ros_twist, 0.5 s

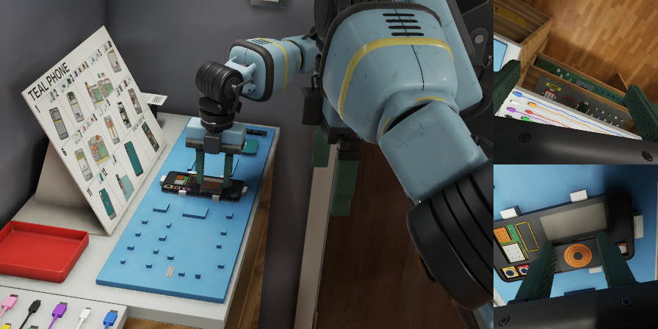R 423 -392 40, 1 0 -100, -96 26 -1, 43. L 330 157 335, 0 0 -100, 0 100 0, 110. Base. Camera 538 923 744, -12 -88 -45, -99 10 7

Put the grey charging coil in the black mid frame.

right_twist: {linear: {x: 0.000, y: 0.001, z: -0.007}, angular: {x: 0.00, y: 0.00, z: 0.00}}
right_gripper: {position: 0.040}
left_twist: {linear: {x: 0.000, y: 0.000, z: 0.000}, angular: {x: 0.00, y: 0.00, z: 0.00}}
left_gripper: {position: 0.110}
cmd_vel: {linear: {x: 0.000, y: 0.000}, angular: {z: 0.000}}
